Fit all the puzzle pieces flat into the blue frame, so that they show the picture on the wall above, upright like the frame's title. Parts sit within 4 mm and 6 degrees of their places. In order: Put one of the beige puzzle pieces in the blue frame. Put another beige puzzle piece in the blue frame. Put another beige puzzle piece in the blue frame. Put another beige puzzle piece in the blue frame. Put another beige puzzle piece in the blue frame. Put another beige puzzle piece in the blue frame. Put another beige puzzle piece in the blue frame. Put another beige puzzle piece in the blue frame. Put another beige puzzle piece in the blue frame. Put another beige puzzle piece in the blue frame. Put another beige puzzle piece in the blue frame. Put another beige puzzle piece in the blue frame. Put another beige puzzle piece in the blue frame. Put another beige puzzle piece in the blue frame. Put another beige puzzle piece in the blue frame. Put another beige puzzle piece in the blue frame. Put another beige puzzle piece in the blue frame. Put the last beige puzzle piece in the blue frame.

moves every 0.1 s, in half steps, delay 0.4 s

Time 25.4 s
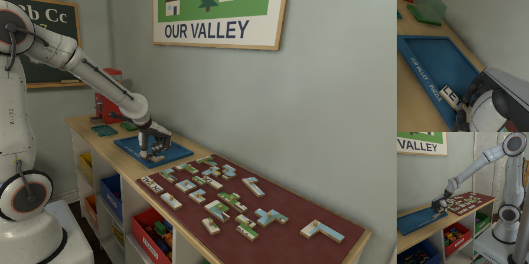C519 R454617482500600500544500590007t524546654i525588657m509561605r486557594l470555584e398498376

Rt500503499m500500495r500500496l501501496
Rt500501500i500498500r500501496
Rm500500496r500501496l500501497
Rm500501497
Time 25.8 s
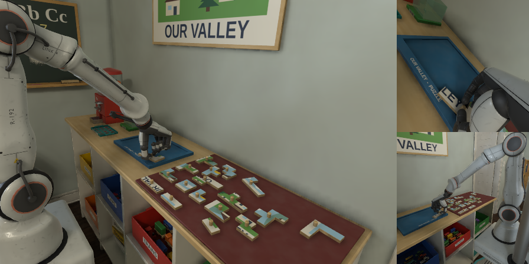C519 R455617482500600500544500590003t525548654i525584656m509561601r486557590l470556581e398499376

Rt500502500i500497499m500502498r500502498
Rm500501500
hold
hold
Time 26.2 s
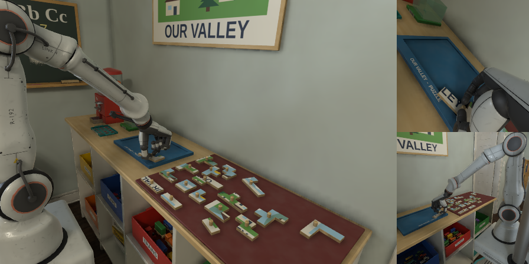C519 R455616482500600500544500590003t525548654i525585656m509561596r486557586l470557577e398498376

R500498498t500501500i500499500
Rt500500499i500499500
R500498498t500499500i500501500
R500496498t500498500i500502500
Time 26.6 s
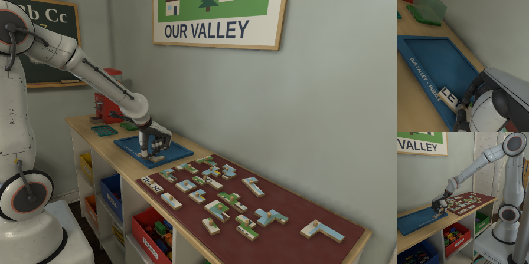C519 R455617482500600500544500590004t524548654i525584657m509562594r486559584l470557576e398498376

Rt500498500
R500494500
R500486500t500499500m500500504r500499503l500499502
R500478500i500501500m500499508l500500504
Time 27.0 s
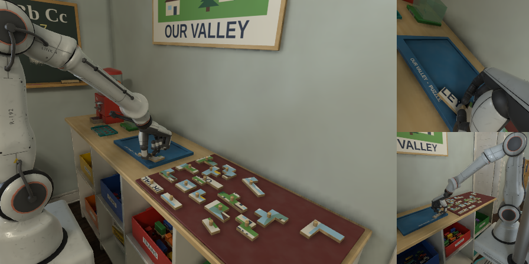C519 R454616482500600500543500590004t524548654i525585657m509562594r486559584l470557576e398498375

R502474498m499500508l500499505
R502478498m499500503r500500503l500500504
R500486498m500500503
R500494498m500500503r500500503l500500502
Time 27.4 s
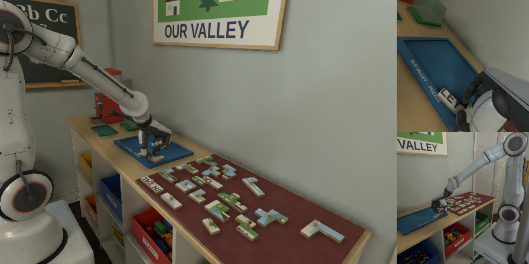C519 R454613482500600500544500590007t524546654i525587657m509562598r486558586l469557578e397498374

Rr500500503l501500502
hold
Rr499500503l501499502
Rm500500501
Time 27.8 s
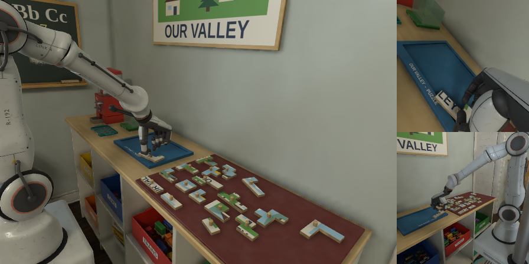C519 R454611482500600500544500590007t524546654i525588657m509561603r486558589l469557582e396498373

R500500500r500499502
hold
hold
hold
R502490500
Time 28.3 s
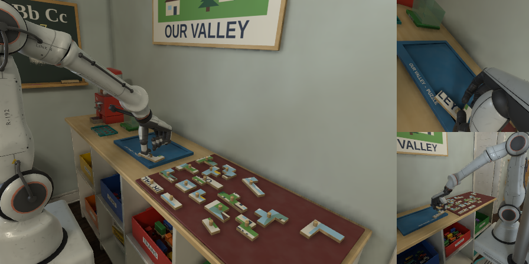C519 R454611482500600500544500590008t524546654i525588657m509561605r486558593l470556584e396498373

R502484498500496500500
R500484498500490500500
R500490500500484500500
R502496500500476500500
R500502498500470500500
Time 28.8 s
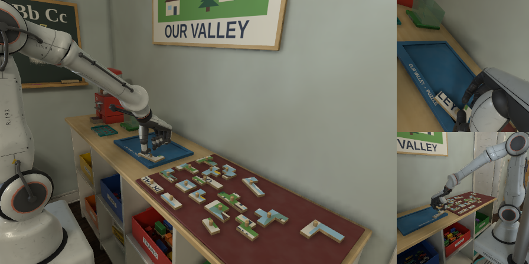C519 R455609482501600499542500591007t524546654i525588657m509561605r486557593l470555584e396498372

R500508500502474500500
R502512500502484502500
R502510498500494502500
hold
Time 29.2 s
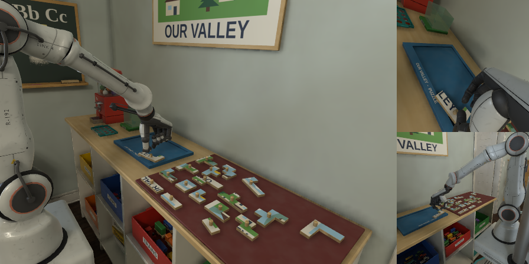C519 R455608482501600499529501596007t524546654i525588657m509561605r486557593l470555584e396498373

R500500500
hold
R500500498
R497508497500496500500
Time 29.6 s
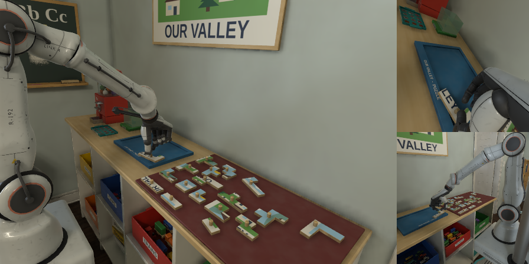C519 R455610482501600500519500598007t524546654i525588657m509561605r486557593l470555584e398499376

R497522495500490500500
R499526496
R499524496
R500518498
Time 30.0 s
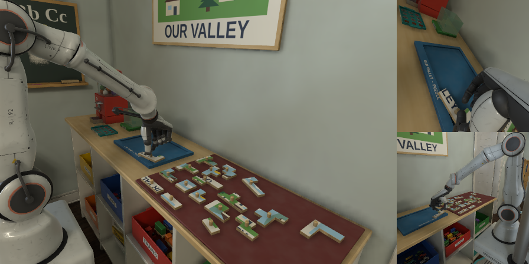C519 R455611482501600500519500598007t524546654i525588657m509561605r486557593l470555584e399499376

R500514498
R499510496
R499510496i499501501
hold
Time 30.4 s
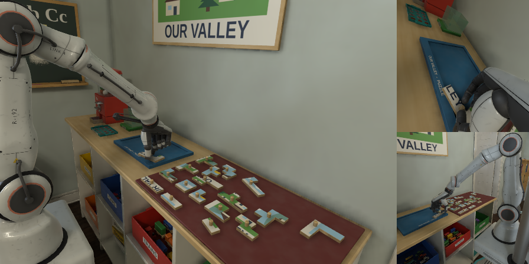C519 R454616482501600499515500599007t524546654i525588657m509561605r486557593l470555584e400499378

Rt500500501i499502502
hold
R499502494i499502503
R499496494t500501501
R499496496t500505500i500496501
